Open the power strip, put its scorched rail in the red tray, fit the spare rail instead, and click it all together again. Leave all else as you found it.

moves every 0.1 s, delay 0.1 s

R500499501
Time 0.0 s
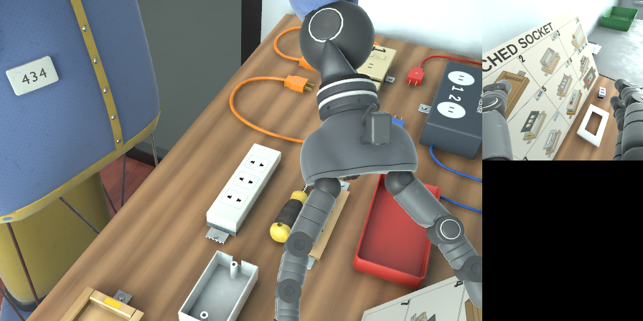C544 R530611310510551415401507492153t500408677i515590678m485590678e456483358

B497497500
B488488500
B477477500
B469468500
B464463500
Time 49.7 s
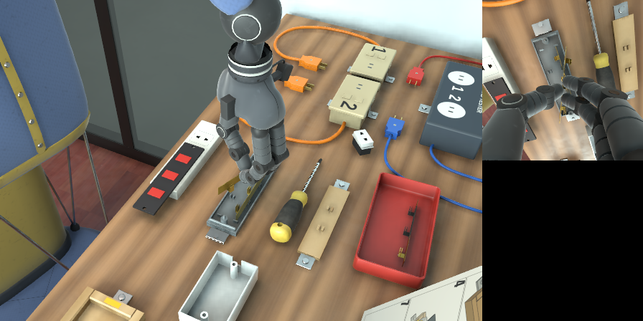C544 R500651394501600499578499437000t500490676i515509677m485508678e433501332

R494516504500483501500e508506503
R498516503e509508500
R499512502501498500500e507507499
R499505501e503505498
Re502503498
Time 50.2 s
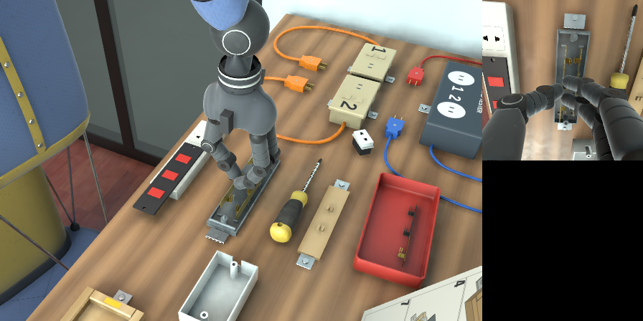C544 R498659396500600500590500456000t500490676i515509677m485508678e436503333

R499499501
hold
hold
hold
R500500501
R500501501499499500500
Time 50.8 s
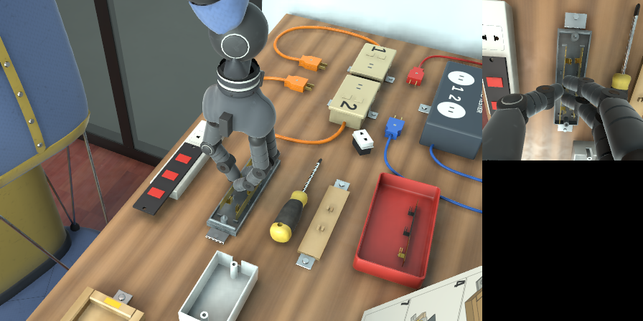C544 R498659396500600501590500456000t500490676i515509677m485508678e436503333

R499502501
R499503501500499500500
R500504501
R500504501
R499503501
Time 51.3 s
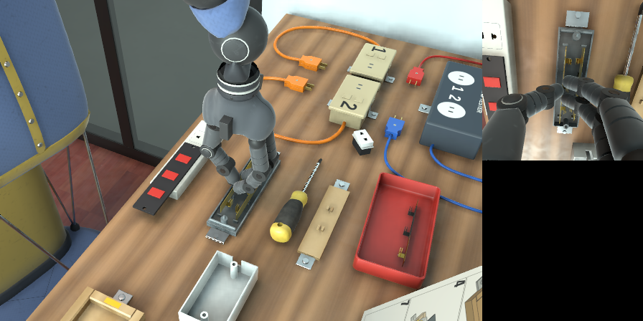C544 R498661396500600500590500457000t500490676i515509677m485508678e438505333

hold
hold
Rt500510496i500493497m500492497
Rt500503499i500498499m500497499
Rt500499500i500501500m500501500
R499499502t500498500i500502500m500502500
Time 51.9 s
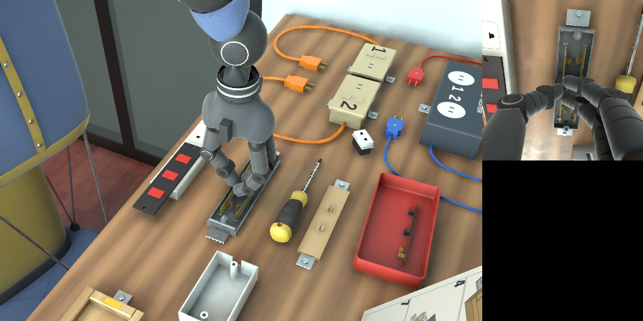C544 R497661396500600500590500457000t500490676i515509677m485509678e438505333

Rt500497500i500503500m500503500
Rt500496500i500504500m500504500
Rt500495500i500505500m500506500
Rt500496500
hold
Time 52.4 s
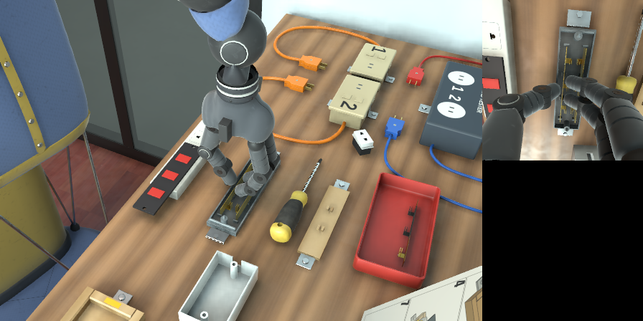C544 R497661396500600500590500457009t500484676i515515678m485515678e438505333

hold
Rt500499500
hold
R499499501
R499498501
